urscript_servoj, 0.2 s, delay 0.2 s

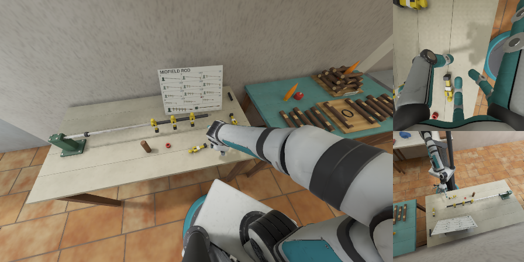R joints -54 -1 139 144 -37 92, 353 253 946, 39 -7 -92, -91 14 -40, 42, tips 0 -29 147, 113 -37 129, 17 24 147, -17 23 147, -113 -36 129. Torso joints 630. Base. Camera 2 221 1563, 48 26 -84, 48 -88 0
servoj([-0.9449, -0.0187, 2.4260, 2.5081, -0.6495, 1.5992])
rq_move(187)
set_thumb([0.000, -0.029, 0.147])
set_index([0.113, -0.037, 0.129])
set_middle([0.017, 0.024, 0.147])
set_ring([-0.017, 0.023, 0.147])
set_little([-0.113, -0.036, 0.129])
set_torso([0.630])
set_base([0.000, 0.000, 0.0000])

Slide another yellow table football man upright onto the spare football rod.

servoj([-1.1470, 0.1394, 2.3073, 2.5868, -0.5985, 1.5187])
set_thumb([0.000, -0.029, 0.146])
set_middle([0.017, 0.024, 0.146])
set_ring([-0.018, 0.024, 0.146])
set_little([-0.113, -0.037, 0.129])
